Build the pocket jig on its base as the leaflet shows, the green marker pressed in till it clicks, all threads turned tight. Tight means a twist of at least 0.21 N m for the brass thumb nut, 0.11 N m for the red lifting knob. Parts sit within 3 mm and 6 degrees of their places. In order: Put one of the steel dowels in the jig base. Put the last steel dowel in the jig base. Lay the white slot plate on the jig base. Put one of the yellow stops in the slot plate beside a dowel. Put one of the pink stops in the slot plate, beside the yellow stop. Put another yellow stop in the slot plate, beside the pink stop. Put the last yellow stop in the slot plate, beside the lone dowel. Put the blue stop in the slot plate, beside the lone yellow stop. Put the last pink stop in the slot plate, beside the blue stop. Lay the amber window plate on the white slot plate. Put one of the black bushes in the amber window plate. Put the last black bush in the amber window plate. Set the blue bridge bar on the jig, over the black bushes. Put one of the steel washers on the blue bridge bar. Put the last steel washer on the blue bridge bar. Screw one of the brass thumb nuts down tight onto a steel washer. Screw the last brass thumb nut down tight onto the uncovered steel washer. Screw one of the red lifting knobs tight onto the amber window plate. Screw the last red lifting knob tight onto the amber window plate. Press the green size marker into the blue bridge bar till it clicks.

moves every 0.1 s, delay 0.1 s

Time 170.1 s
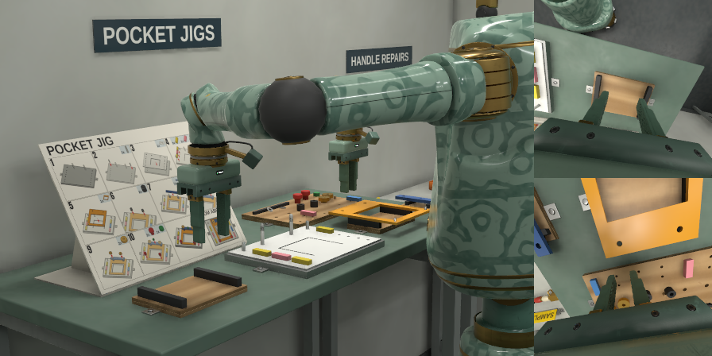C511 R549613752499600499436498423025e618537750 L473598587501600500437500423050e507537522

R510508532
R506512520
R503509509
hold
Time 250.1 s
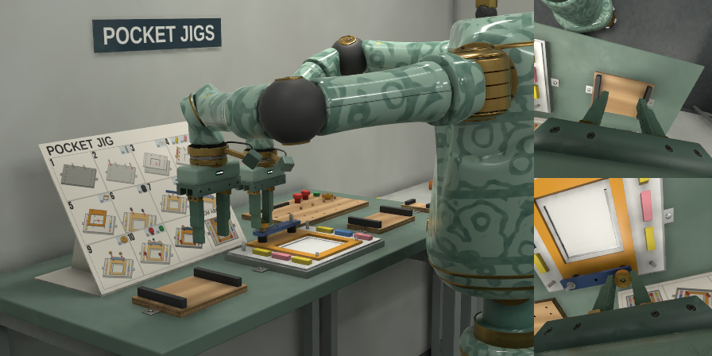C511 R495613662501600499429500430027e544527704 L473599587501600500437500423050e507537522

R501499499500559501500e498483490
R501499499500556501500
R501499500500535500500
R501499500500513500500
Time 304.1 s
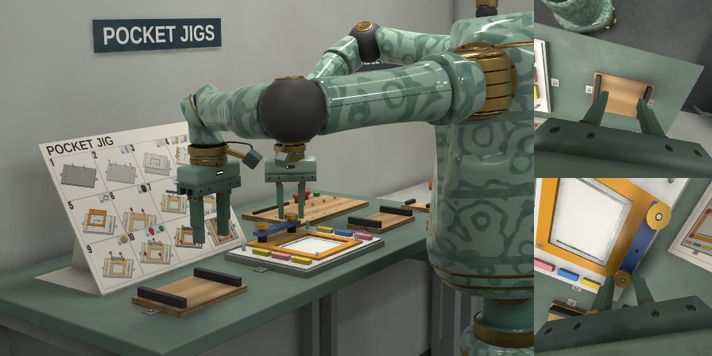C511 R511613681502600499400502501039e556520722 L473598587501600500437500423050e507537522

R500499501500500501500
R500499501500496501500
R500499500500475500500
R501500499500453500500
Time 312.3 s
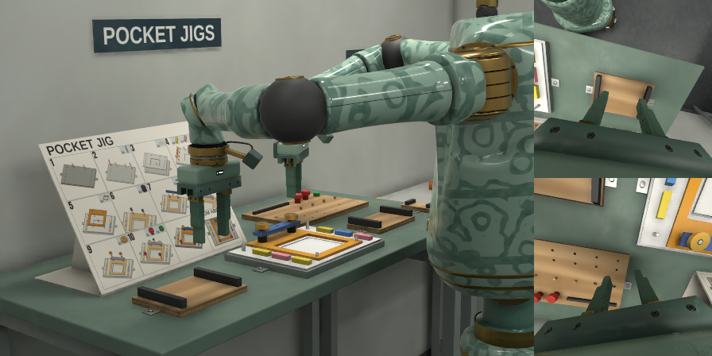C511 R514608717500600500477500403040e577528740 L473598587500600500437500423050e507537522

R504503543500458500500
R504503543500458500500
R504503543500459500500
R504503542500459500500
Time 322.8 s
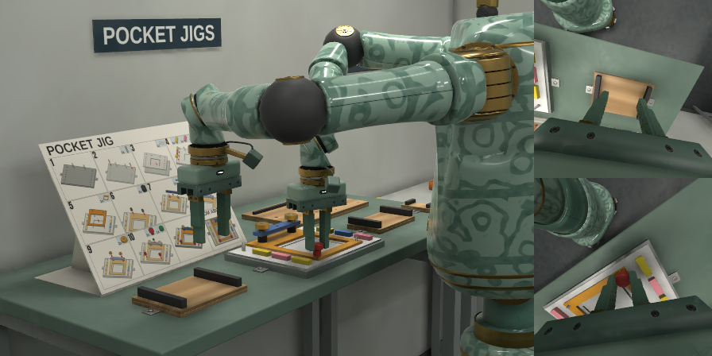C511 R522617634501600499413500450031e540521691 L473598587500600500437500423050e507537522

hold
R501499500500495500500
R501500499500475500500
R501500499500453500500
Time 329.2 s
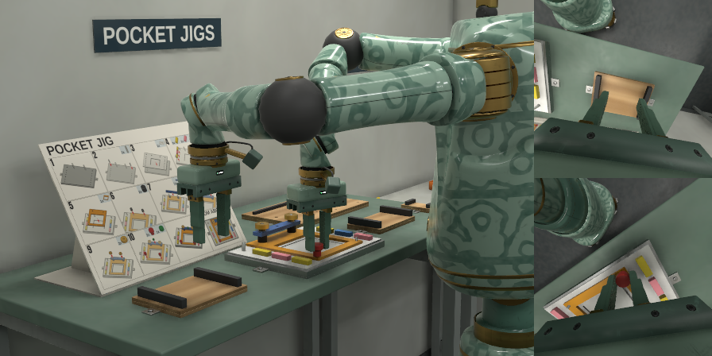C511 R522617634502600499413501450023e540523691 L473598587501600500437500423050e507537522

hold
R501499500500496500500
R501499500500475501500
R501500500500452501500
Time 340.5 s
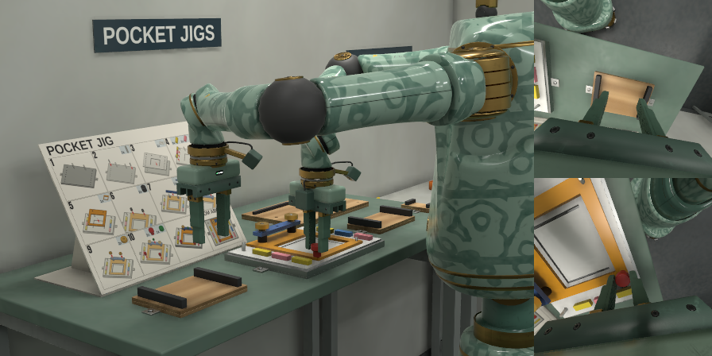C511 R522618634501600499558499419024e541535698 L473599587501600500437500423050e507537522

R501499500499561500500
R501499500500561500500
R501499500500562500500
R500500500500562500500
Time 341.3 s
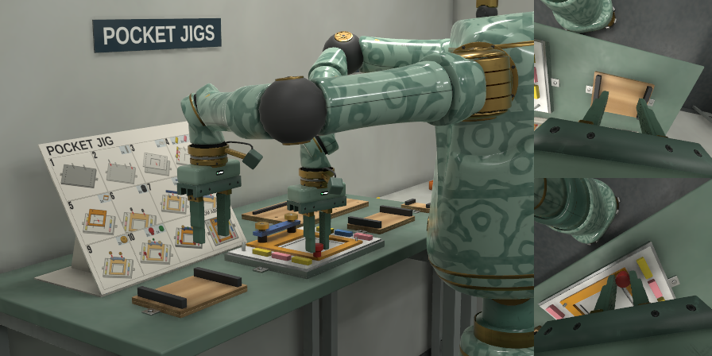C511 R522618634502600499415501447023e540524692 L473599587501600500437500423050e507537522

hold
R500499500500501500512
hold
hold
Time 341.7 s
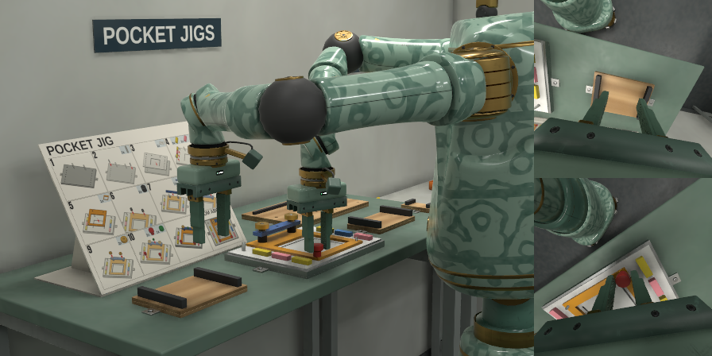C511 R522617634501600499414501450035e540524692 L473598587501600500437500423050e507537522

hold
R501498501500499500500
R501487502500493500500
R501477507500487500500
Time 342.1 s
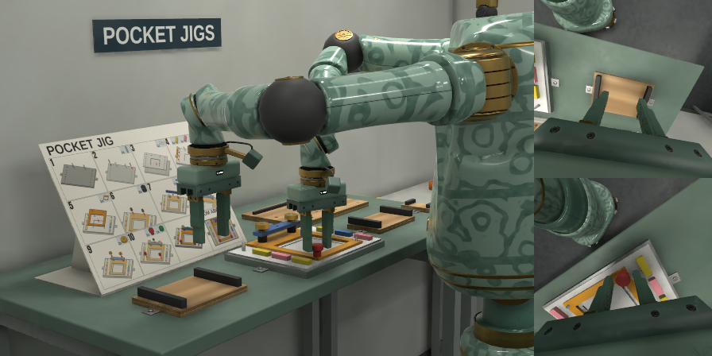C511 R522617634502600499414501448035e540524692 L473599587501600500437500423050e507537522

R501477523501480500500
R500483541501474500500
R500490551501471499500
R501496555501471499500
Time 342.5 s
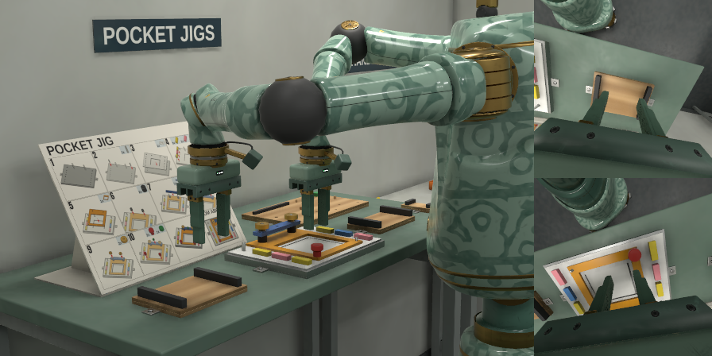C511 R522608646501600500436500423035e544519703 L473598587501600500437500423050e507537522

R501499555501472499500
R501499555501472499500
R500499556501471499500
R501500556501471499500
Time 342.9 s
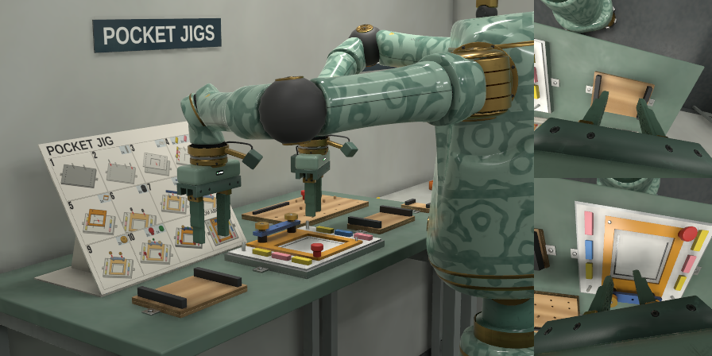C511 R522607670501600500473500404035e556522722 L473598587501600500437500423050e507537522

R501500555501471500500
R501500555501471500500
R500500555501471499500
R500500555501471499500
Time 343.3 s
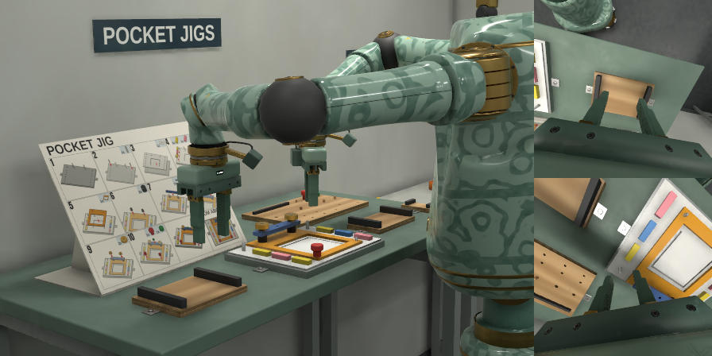C511 R523607694500600500516500401035e571526736 L473598587501600500437500423050e507537522

R501499555501471500500
R501499555500471500500
R501500555500471499500
R500500555501471500500
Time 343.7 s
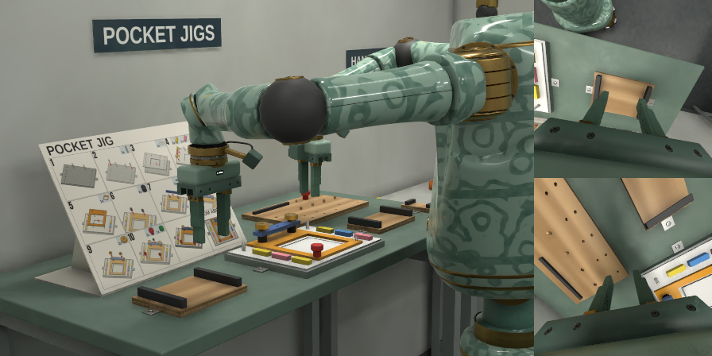C511 R522607718500600500556500417035e584529744 L473598587500600500437500423050e507537522

R500500554501471500500
R501500554500471500500
R501500554500471500500
R500501554500471500500
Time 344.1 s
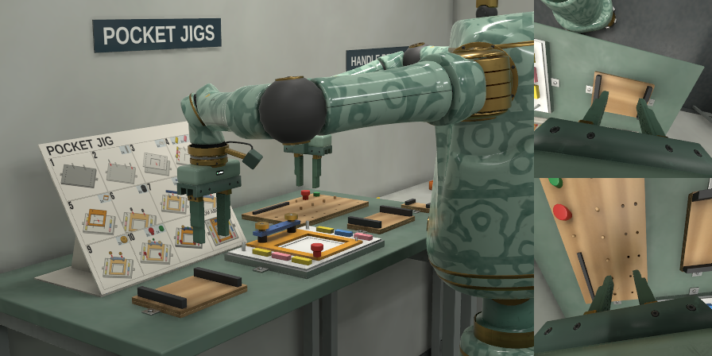C511 R523607742499600499586500448035e592533746 L473598587500600500437500423050e507537522

R500501554501471500500
R500501553501471500500
R500504549500471500500
R499509543500471500500
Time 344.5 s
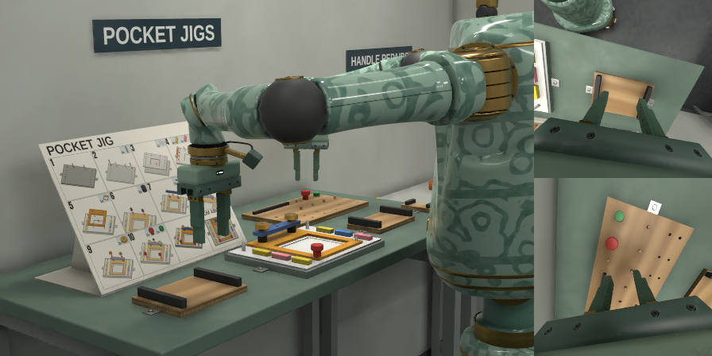C511 R523608765499600499599501489035e591536746 L473598587500600500437500423050e507537522

R499516529500476500500
R499519514501482500500
R499512505501490500500e493504496
hold
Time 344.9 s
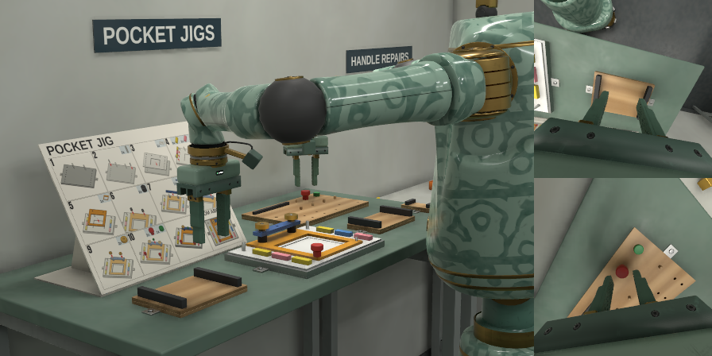C511 R523615776499600498598501521035e585542743 L473599587501600500437500423050e507537522

hold
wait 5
R500499499
hold
hold
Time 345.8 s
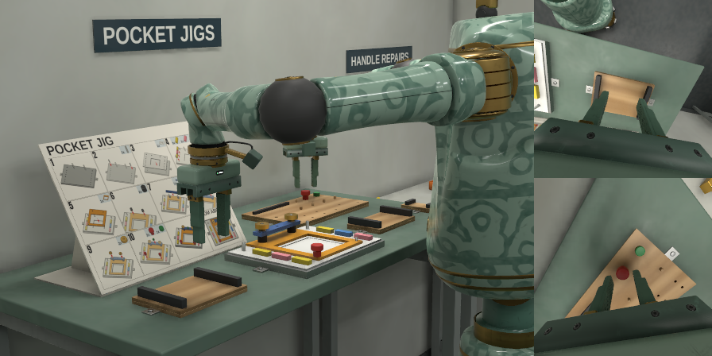C511 R523615776499600499598501521035e584542743 L473598587501600500437500423050e507537522

R500500500
R500503500
R500509500
R500512501
R500511501
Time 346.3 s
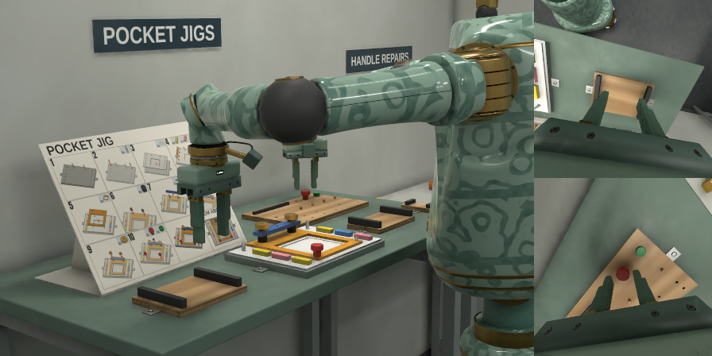C511 R523617776499600499598501521035e583543742 L473598587501600500437500423050e507537522

R501508500
hold
hold
R500499500
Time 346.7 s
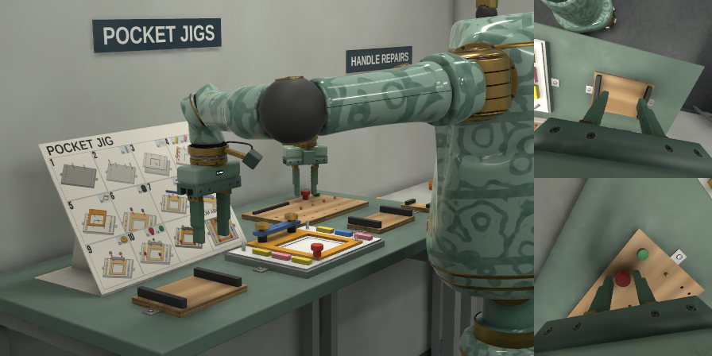C511 R523620776499600499598501521035e582545741 L473598587501600500437500423050e507537522

hold
hold
R500500500501501500465
hold
R501499500500500501500
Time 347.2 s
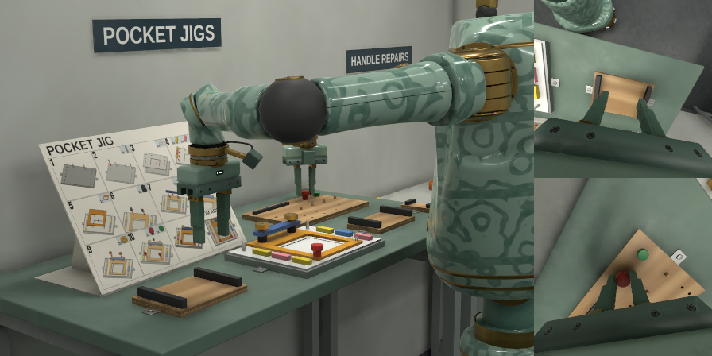C511 R522620777499600499598501521023e582545741 L473598587501600500437500423050e507537522

hold
hold
hold
R500494498500496500500
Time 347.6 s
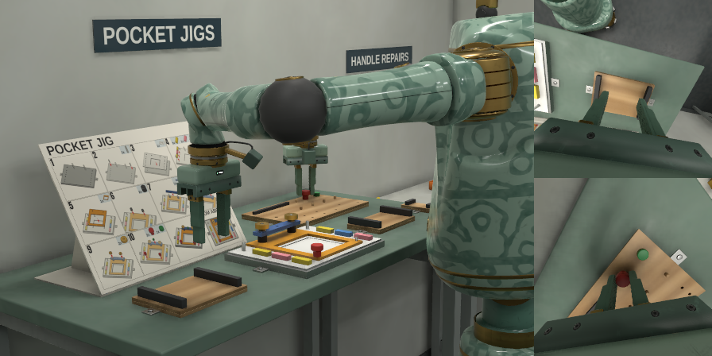C511 R523620777499600499598502521023e583545742 L473598587501600500437500423050e507537522

R501483495500488499500
R503478483500479500500
R506482466500471500500
R509488454500466500500
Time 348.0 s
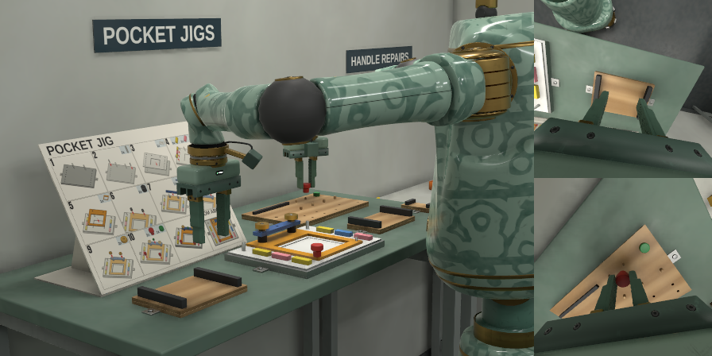C511 R523614771499600500590501543023e587542744 L473599587501600500437500423050e507537522

R510493449499465499500e521492507
R510496448499465499500
R511497446499465499500
R511498446499465499500
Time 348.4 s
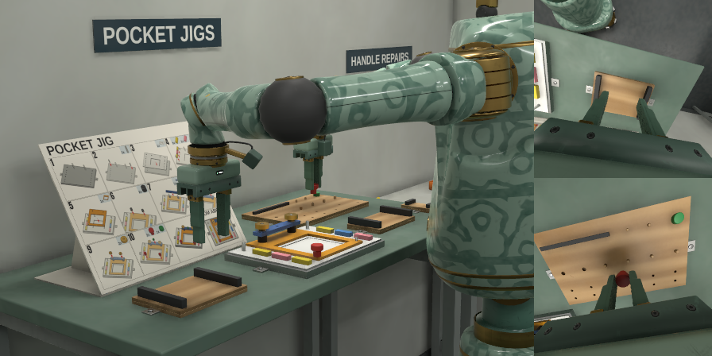C511 R527611750499600500557500582023e596538747 L473598587501600500437500423050e507537522

R510498446499465499500
R510498447499465500500
R511498446499465500500
R511498446499465499500
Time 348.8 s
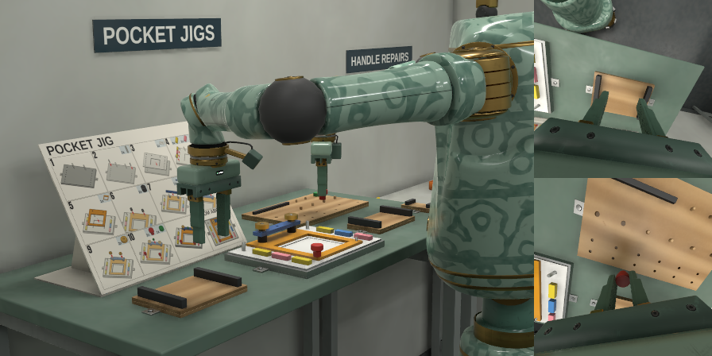C511 R532610727499600499509501600023e599539748 L473599587501600500437500423050e507537522

R510498446500465499500e486499497
R510498446500464500500
R511498446499465500500
R511498447499465499500
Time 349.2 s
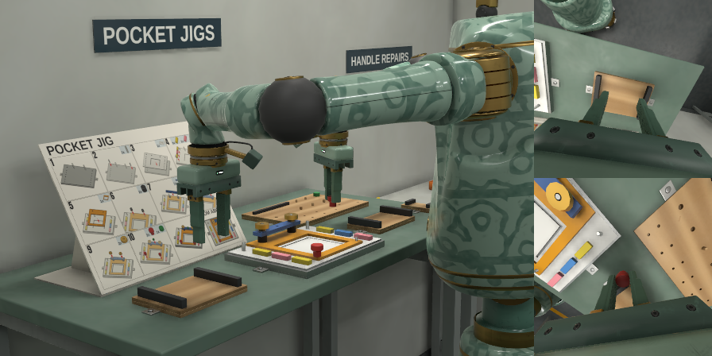C511 R536609704500600500457500590023e593539746 L473598587501600500437500423050e507537522

R510498447500465499500
R510499446500466499500
R510499446499466500500
R510500449499465500500
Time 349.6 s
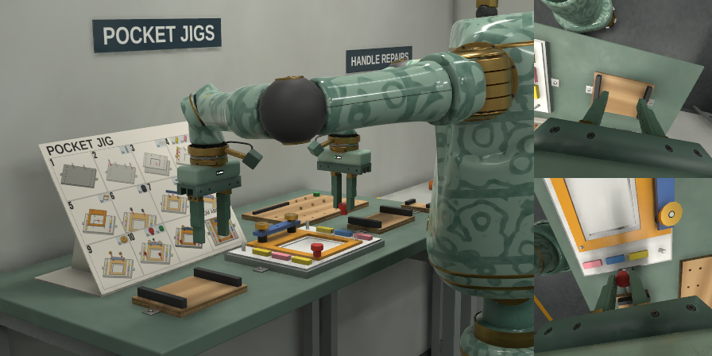C511 R541609681501600500417501556023e581542741 L473598587501600500437500423050e507537522

R509502454500465500500
R507506463500469500500
R505511476499475500500
R503510488499484499500
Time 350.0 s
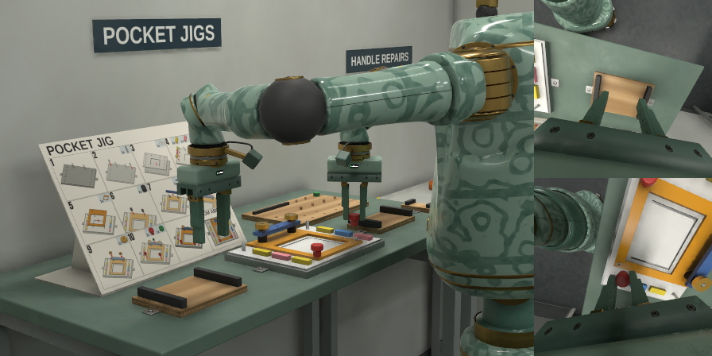C511 R544610663501600500401501511023e566546731 L473599587501600500437500423050e507537522

R502505496
R500501500500499500500
hold
R500499500
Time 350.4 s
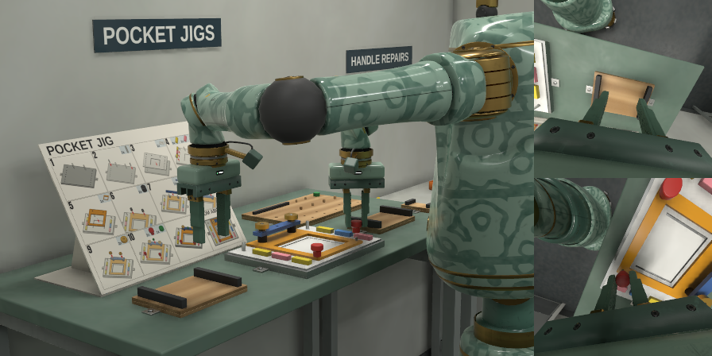C511 R544613661501600499400501501023e565549729 L473598587501600500437500423050e507537522

R501501500
R501505500
R501507500
R501506500
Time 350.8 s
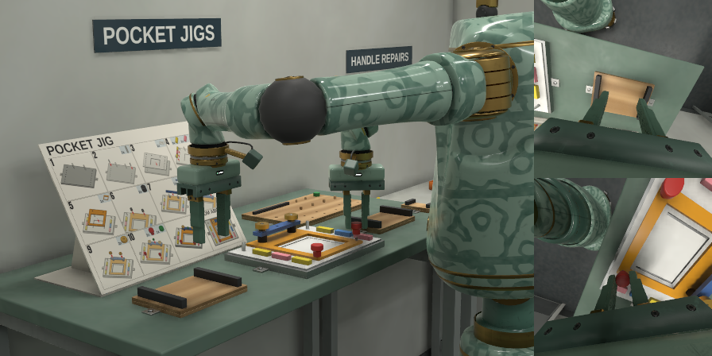C511 R544614661501600499400501501023e565550729 L473598587501600500437500423050e507537522

R501505500
R500505500
R500504500
hold
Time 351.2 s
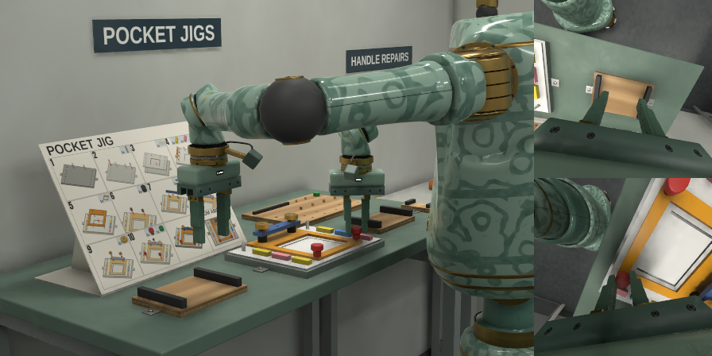C511 R544617661502600499400502501023e566552729 L473598587501600500437500423050e507537522

hold
R500501500500525501500
R500501500500549501500
R500501500500558500500
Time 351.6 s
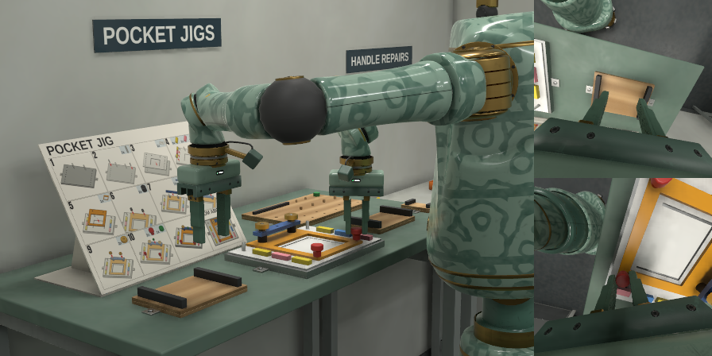C511 R544617661501600499403502525023e566551729 L473598587500600500437500423050e507537522

R500501500500559500500
R500501500501560500500
R500501500501560500500
R500501500500560500500
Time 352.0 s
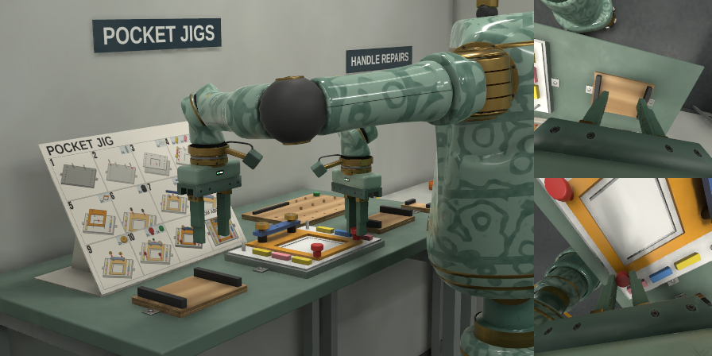C511 R544617661502600499458502591023e564549729 L473598587500600500437500423050e507537522

R500501500500559500500
R500501500500560500500
R500501500500560500500
R500501500501560500500
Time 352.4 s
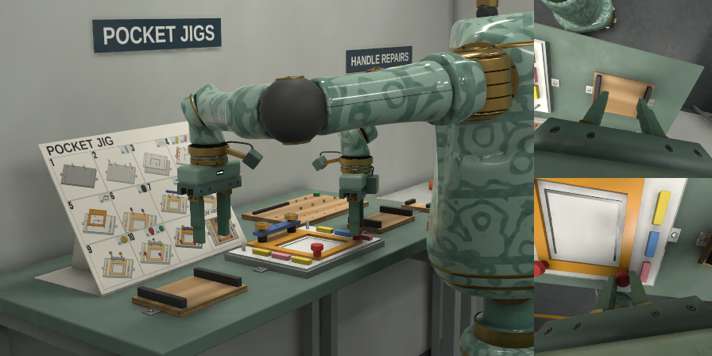C511 R544617661502600498543501590023e564546729 L473598587500600500437500423050e507537522

R500501500501559500500
R500501500500560500500
R500501500500560500500
R500501500500560500500
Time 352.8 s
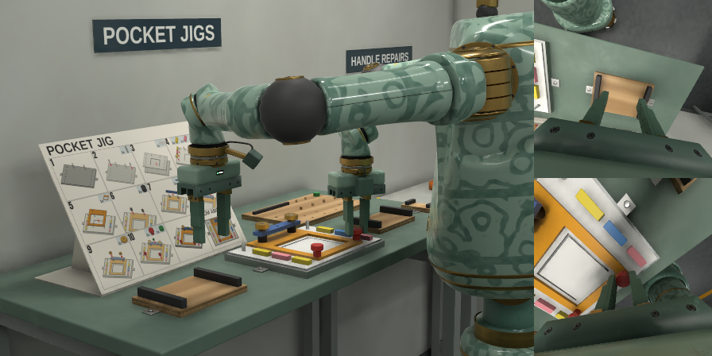C511 R544617661501600498597499524023e563544729 L473598587500600500437500423050e507537522

R500501500500560500500
R500501500500560500500
R500501500500560500500
R500501500500559500500
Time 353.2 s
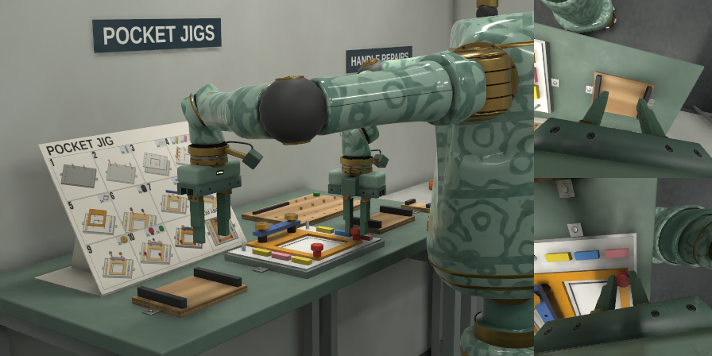C511 R545617661501600498580499440023e562541728 L473598587500600500437500423050e507537522

R500501500500559500500
R499501500500560500500
R499501500500560500500
R499501500500560501500e499499499
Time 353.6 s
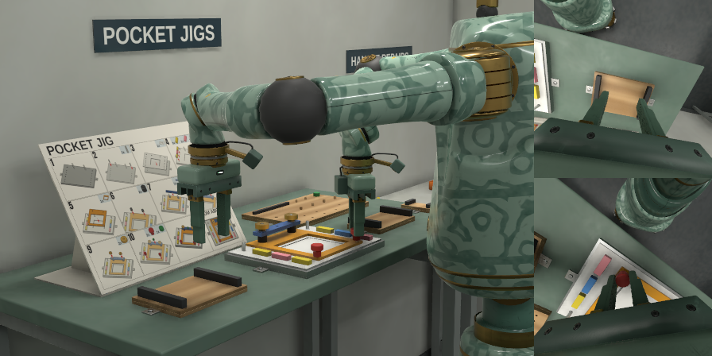C511 R545617661501600499505499400023e561539728 L473598587500600500437500423050e507537522

R500501500500560501500
R500501501500560501500
R500501501500556500500
R500501501500535500500
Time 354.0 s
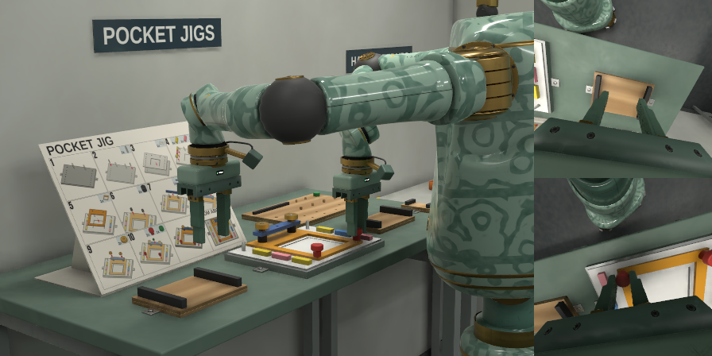C511 R545617661501600500426500432023e560538727 L473598587500600500437500423050e507536522

R500500501500513501500
hold
hold
R499500501500500500511
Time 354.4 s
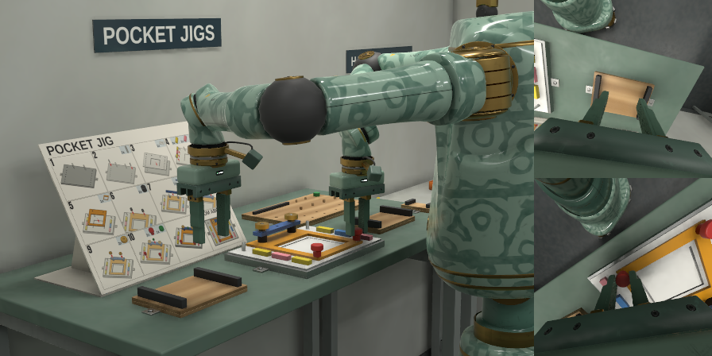C511 R545617661501600500414500449023e560537727 L473599587501600500437500423050e507536522

hold
R500500500
hold
R501500499500496500500
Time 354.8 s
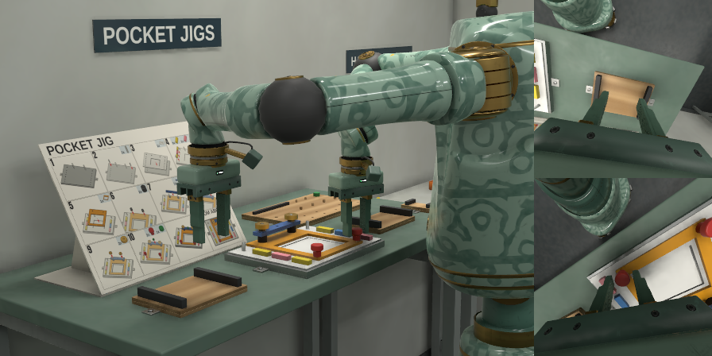C511 R544617661501600500414501449034e560537727 L473598587501600500437500423050e507536522

R501500499500475500500
R500499500500453500500
R500499500500442500500
R501499500500440500500
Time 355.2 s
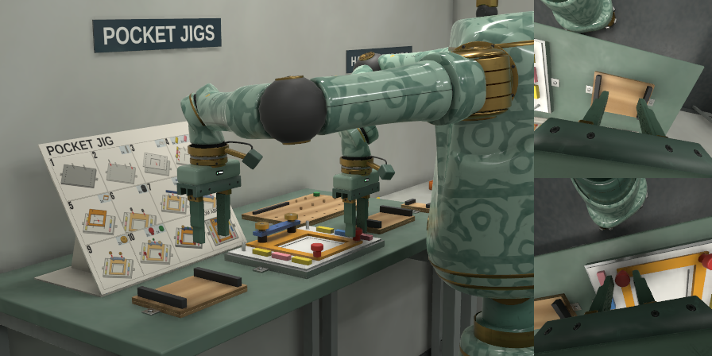C511 R544617661501600499446500416034e560537727 L473598587501600500437500423050e507536522

R501499499500440499500
R501499499500441499500e503508503
R500500499500441500500
R501500500500440500500
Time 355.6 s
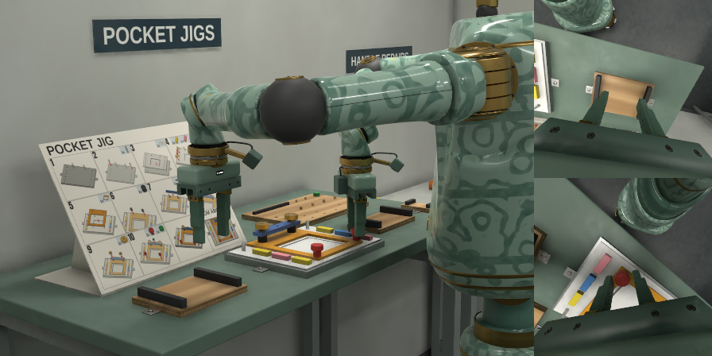C511 R545617661501600499532499405034e561540727 L473599587501600500437500423050e507537522

R501500500500439500500
R501500500500440500500
R500500500500440500500
R500499500500440500500
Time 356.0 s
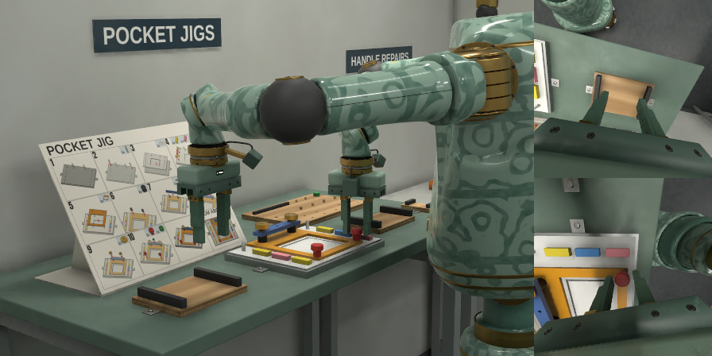C511 R545617661501600499594498466034e562542728 L473598587501600500437500423050e507537522

R500499500500440500500
R501500500500440500500
R500500500500441500500
R500500500500440501500e504509501
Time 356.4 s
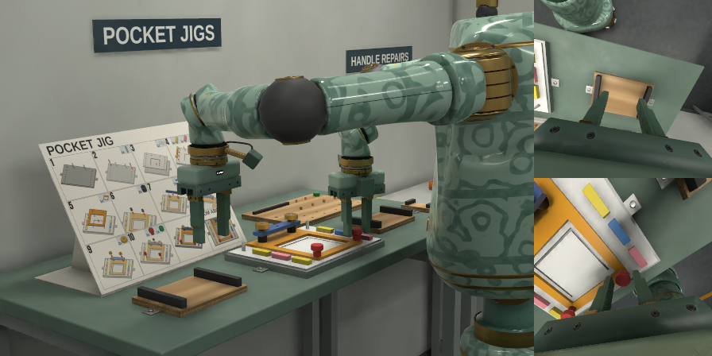C511 R545617661502600499585499553034e562544728 L473598587501600500437500423050e507537522

R500500500500440501500
R501500500500440500500
R501499500500440500500
R501499500500440500500
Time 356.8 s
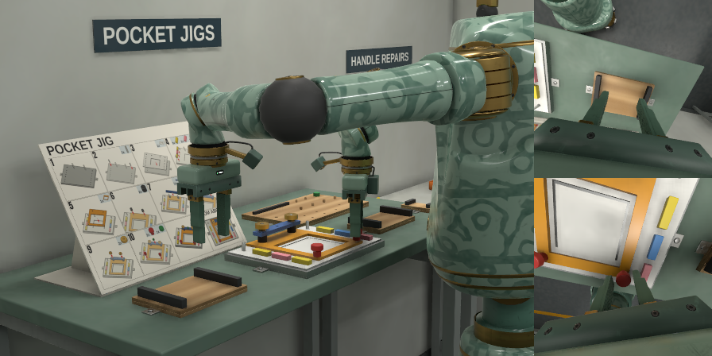C511 R545617661501600499512501599034e564547729 L473598587500600500437500423050e507536522

R500500500500440500500
R500500499500445500500
R501500499500465500500
R501499500499487500500
